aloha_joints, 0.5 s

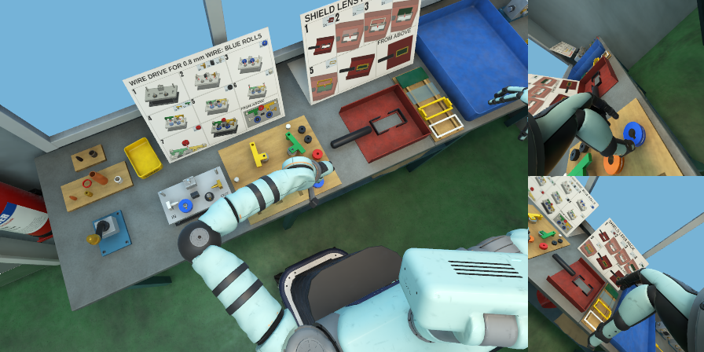R joints -15 97 76 118 147 -124 77, 321 -393 347, 0 0 -100, 100 0 0, 81, tips 13 -10 103, 18 89 104, 3 89 105. L joints 93 44 -84 108 99 -48 17, 432 -37 55, 0 0 -100, -18 98 0, 28, tips 13 -11 104, 13 -67 105, 5 -37 62. Torso joints 231. Base. Camera 243 240 966, 28 -13 -95, -42 -91 0
[1.621, 0.773, -1.463, 1.881, 1.725, -0.835, 0.300, 0.34, 0.013, -0.011, 0.104, 0.013, -0.067, 0.105, 0.005, -0.037, 0.062, -0.267, 1.694, 1.320, 2.060, 2.568, -2.172, 1.342, 1.00, 0.013, -0.010, 0.103, 0.018, 0.089, 0.104, 0.003, 0.089, 0.105, 0.231, 0.000, 0.000, 0.000]

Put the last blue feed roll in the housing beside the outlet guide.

[1.619, 0.776, -1.462, 1.881, 1.725, -0.835, 0.296, 0.35, 0.013, -0.012, 0.104, 0.013, -0.066, 0.105, 0.005, -0.037, 0.063, -0.267, 1.694, 1.319, 2.059, 2.568, -2.171, 1.342, 1.00, 0.013, -0.010, 0.103, 0.018, 0.089, 0.104, 0.003, 0.089, 0.105, 0.231, 0.000, 0.000, 0.000]
